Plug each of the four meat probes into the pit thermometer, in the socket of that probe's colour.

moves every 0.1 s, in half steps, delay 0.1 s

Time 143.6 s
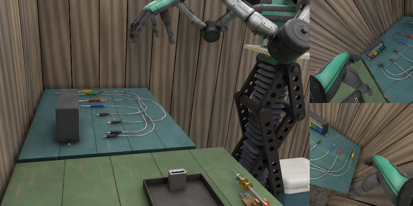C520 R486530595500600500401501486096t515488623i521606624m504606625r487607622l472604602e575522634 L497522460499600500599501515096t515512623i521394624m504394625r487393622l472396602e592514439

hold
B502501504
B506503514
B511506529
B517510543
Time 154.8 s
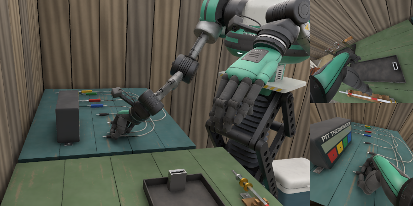C520 R467607459453588490477499597000t518537606i519558605m506543574r490540566l478539559e530553514 L540547374499600500575501566096t515512623i521394624m504394625r487393622l472396602e627543409

Rt500502499i499500501m500500497r500500497l501501497
Rm500500497r500500497
Rt500501500i499502503m500500497r500501498l500501498
Rr500501498
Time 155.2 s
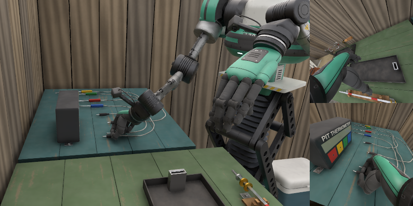C520 R467607459453588490477499597000t518539604i519555603m506543569r490540562l479540556e530554514 L539547374499600500575501566096t515512623i521394624m504394625r487393622l472396602e627543409

hold
Rt500501500i499502503
hold
Rt500502500
R500514500i499501503
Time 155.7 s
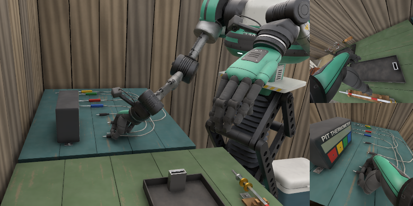C520 R467607459453588490477499597000t518540605i519555604m506543568r490541560l479540555e530554514 L539547374499600500575501566096t515512623i521394624m504394625r487393622l472396602e627543409

R501508496
R504508490
R506508484t500502499e498490487
R507506480t500502499i500501502e493486483
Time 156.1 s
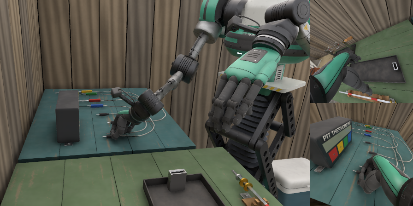C520 R467607458454588490477500597000t518541605i519554604m507543568r490541560l479540555e530553513 L539547374499600500575501566096t515512623i521394624m504394625r487393622l472396602e627543409

R506506481t500502499e493484483
R503500487t500499500i499503502m500500501r500500501l500500501e494490492
R501492496t499492501i498509503m500500502r500500502l500500502e493496502
R503490503t499488502i498511503m500500502r500500504l500500503
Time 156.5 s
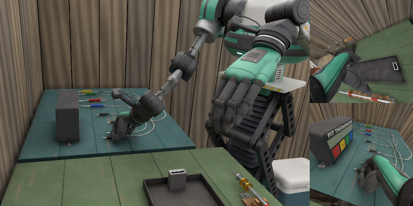C520 R468607454454588489477500597000t518540605i519555605m507543569r490541561l479540555e528550510 L539547374499600500575501566096t515512623i521394624m504394625r487393622l472396602e627543409

R506490505t500488503i499510502m500500502
R506494505t500493501i499505501m500500502l500500502
Rm500500504r500500502
hold
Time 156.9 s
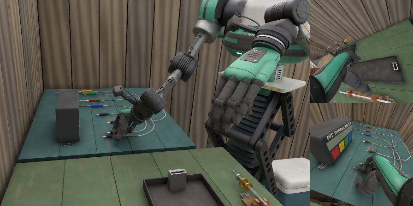C520 R469605455454588489477500597012t517528607i517566608m507543571r490541564l478540558e528551512 L539547374499600500575501566096t515512623i521394624m504394625r487393622l472396602e627543409

Rr500499501l500499501
R500500500
R496498505500496500500
R486494509500486500500l501500501
R476496516500478500500
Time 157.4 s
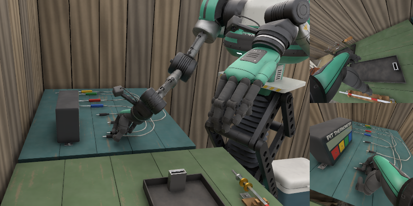C520 R469605455454588489476500597012t517528606i517566608m507543574r490540566l478539559e528552512 L539547374499600500575501566096t515512623i521394624m504394625r487393622l472396602e627543409

R467498519500472500500
R470506519500472500500
R478510513500476500500
R489516506500484500500
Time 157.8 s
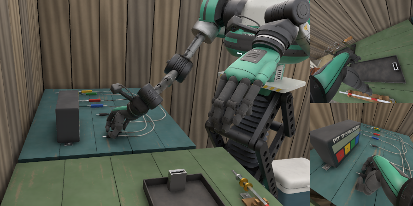C520 R463605458457588481460500592012t517528606i517566608m507543574r490540566l479539560e524555522 L539547374499600500575501566096t515512623i521394624m504394625r487393622l472396602e627543409

R497518503500492500500
R502518501
R501516498
R501518498t500503500i500497500
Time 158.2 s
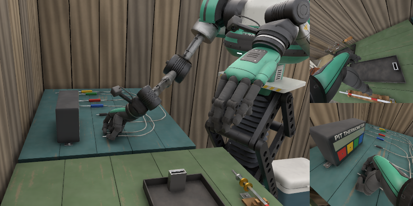C520 R462607459459588478453500588012t517528606i517566608m507543574r490540565l479539560e524556525 L539547374499600500575501566096t515512623i521394624m504394625r487393622l472396602e627543409

Rt500505500i500495500
Ri501495500
Ri501495500
Ri501495500
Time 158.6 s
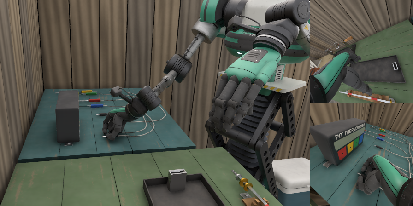C520 R462607459459589479453499588006t517532607i518562608m507543574r490540565l479539560e524556524 L539547374499600500575501566096t515512623i521394624m504394625r487393622l472396602e627543409

Rt500501500i500495500
Rt500502500i500495500
Rt500503500i500495500
Rt500500499i500499499
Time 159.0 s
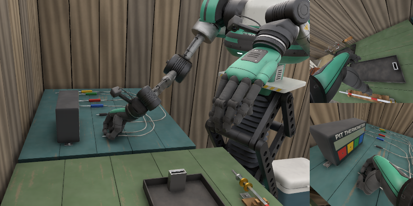C520 R462607459459589479453499588002t517533607i518557608m507543574r490540565l479539560e524556524 L539547374499600500575501566096t515512623i521394624m504394625r487393622l472396602e627543409

Rt501503498i501497497m500500499r500501500l500500499
Rt501506496i501494495m500500497r500501498l500500497
Rt501508496i501493496r500500497
Rm500500497r500500497l501500497
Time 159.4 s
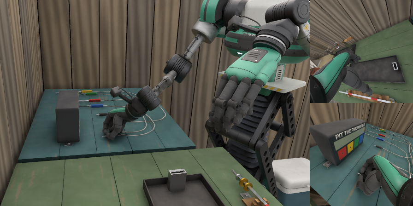C520 R462607459459589479453499588001t518533607i519556608m507543573r490540564l479539559e524556524 L539547374499600500575501566096t515512623i521394624m504394625r487393622l472396602e627543409

R501512493t501508496i502492496m500500497r500500497l501501498
R500510482m500500497l501501498
R498508472m500500497r500501497l500500498
R496510468496504502500
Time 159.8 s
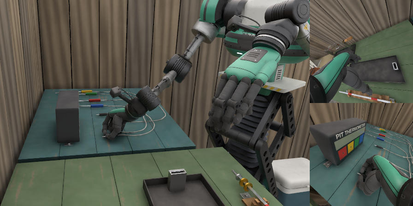C520 R462607458460589479453499588001t518534607i520556608m507543569r490541560l479540555e524555523 L539547375499600500575501566096t515512623i521394624m504394625r487393622l472396602e627543409

R496512470496506502500m500500497r500501497l500500498
R497512482499506502500t500507497i500494497r500501499
R497510492499504502500t500502499i500498499m500500501r500500501l501500500
Rt500499500i500501500l500500501
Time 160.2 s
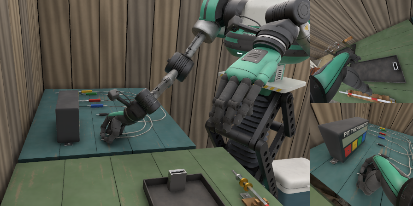C520 R462608453459589480455500589001t518534607i520556608m507543566r490541556l478540553e525552516 L539547374499600500575501566096t515512623i521394624m504394625r487393622l472396602e627543409

Rt500498501i500502500
Rt500497501i500502500l500500501
R499502502t500496500i500503500
Rt500493501i500508500m500500501r500500502l501500501
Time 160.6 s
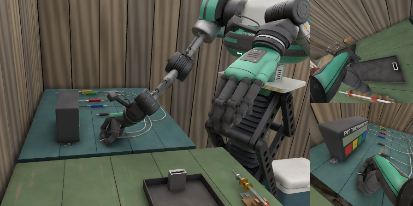C520 R461609452458588479456500590003t518533607i520557608m507543568r490541558l478540554e525552515 L539547374499600500575501566096t515512623i521394624m504394625r487393622l472396602e627543409

Rt500492501i499508500m500500504r500499504l501499502
Rt499493501i498506500m500500505r500499504l501499503
Rt499495500m500500504r500500504
Rm500500503r500501504l500500502
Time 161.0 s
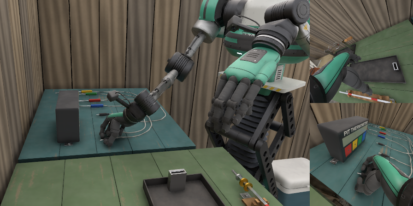C520 R461609452458588479456500590015t518525607i519565608m507543571r490540562l479539556e525552516 L539547374499600500575501566096t515512623i521394624m504394625r487393622l472396602e627543409

R507500504t499499499r500500502l500500502
R515498507t499501500m499500503r500500502
R518498510t500504500m499501502
R516500512t501505500m499501502
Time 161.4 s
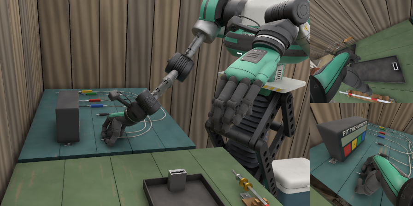C520 R462608453458588479456500590017t517523606i518566608m506543574r490540565l479539559e525553517 L539547374499600500575501566096t515512623i521394624m504394625r487393622l472396602e627543409

R510500506
Rt500502500m501500500
hold
Rm500500499
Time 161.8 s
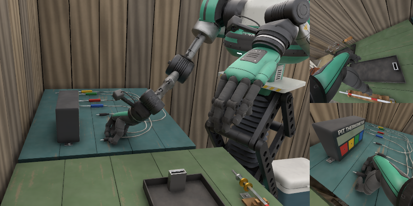C520 R465608454458588479456500590013t518528606i518566608m506544575r490540566l479539559e526555519 L539547374499600500575501566096t515512623i521394624m504394625r487393622l472396602e627543409

hold
R502500501
R503504503
R502506504t500505500i500495500
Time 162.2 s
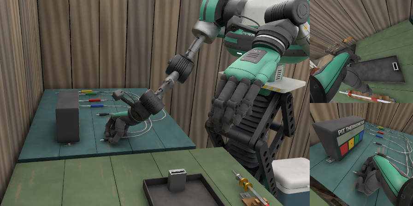C520 R465608454458588479456500590012t517528607i518566608m506544574r490540566l479539559e526555519 L539547374499600500575501566096t515512623i521394624m504394625r487393622l472396602e627543409

hold
Rt500504500i500495500
Rt500502500i501495500
Ri501495500
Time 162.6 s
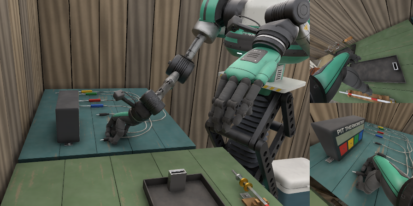C520 R465609455458588479456500590006t518532607i518562608m506544574r490540566l479539559e526555519 L539547374499600500575501566096t515512623i521394624m504394625r487393622l472396602e627543409

Rt500502500i501495500
Rt500503500i500495500
Rt500504500i499500500
Rt500501499i500498499
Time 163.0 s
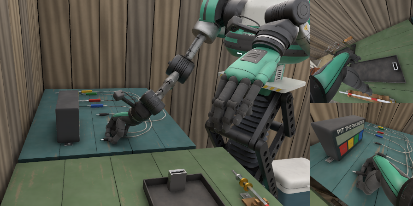C520 R465609455458588479456500590002t518533607i519557608m506544574r490540566l479539559e526555519 L539547374499600500575501566096t515512623i521394624m504394625r487393622l472396602e627543409

Rt500504497i501495497m500500497r500500498l500501498
Rt500506496i501492496r500500497l501500497
Rm500500497l501501497
Rt500507497i501493497m500500497r500500497l501501498
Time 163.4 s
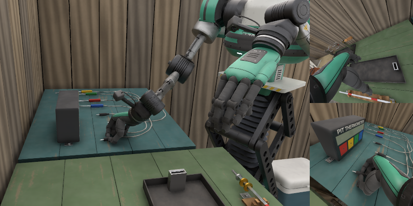C520 R465609455458588479456500590001t518534606i519556607m506544572r490540564l479539557e526555519 L539547374499600500575501566096t515512623i521394624m504394625r487393622l472396602e627543409

Rm500500497r500500497l501501498
Rm500500497l500500498
Rm500500497r500500497l500500498
hold
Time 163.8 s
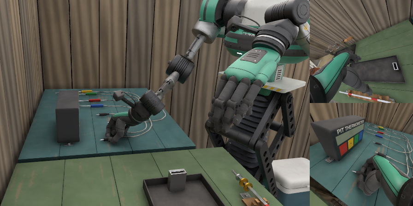C520 R465609455458588479456500590000t518535606i519556607m506544568r490540561l479540555e526555520 L539547374499600500575501566096t515512623i521394624m504394625r487393622l472396602e627543409

Rm500500497r500501497l500501498
R500500500
R500494500t501507497m500500497l500501498
R499486502m500501498r499501499
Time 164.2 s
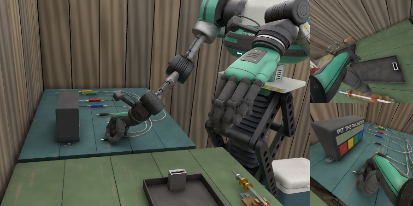C520 R465609455458588479456500590000t518535606i519556607m506544565r490541557l479541552e526555520 L539547374499600500575501566096t515512623i521394624m504394625r487393622l472396602e627543409

R492474512500502500500t501505498i501495498e485498514
R483466525497506500500t500503499i500497499r499502499
R469466548497512500500m500500501r500501500l500500501
R457476568497516497500i501496498
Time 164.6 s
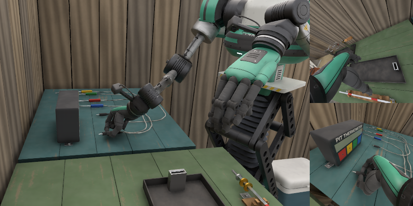C520 R463604458457588479458501591001t518534606i518556608m506545563r490542556l478542551e524555522 L539547374499600500575501566096t515512623i521394624m504394625r487393622l472396602e627543409

R446482583497520497500m500500502r500500501
R444484586496522499500
R447486576496520499500e476496543
R453490560496516499500
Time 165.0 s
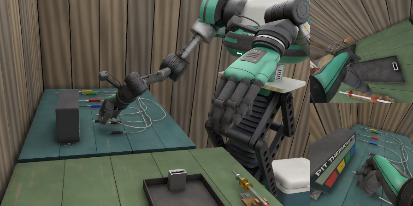C520 R453600474456588483471504596001t517534606i519556608m506545565r490542557l478542552e520556531 L539547374499600500575501566096t515512623i521394624m504394625r487393622l472396602e627543409

R464494535498510499500
R477498514
R489500501
hold
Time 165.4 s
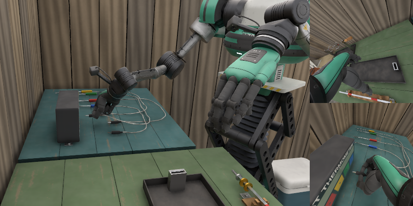C520 R446599481456588485477505597001t517534606i519556608m506545565r490542557l478542552e517555535 L539547374499600500575501566096t515512623i521394624m504394625r487393622l472396602e627544409

hold
hold
R493498499500504500500
R487498497500508500500
R481496494
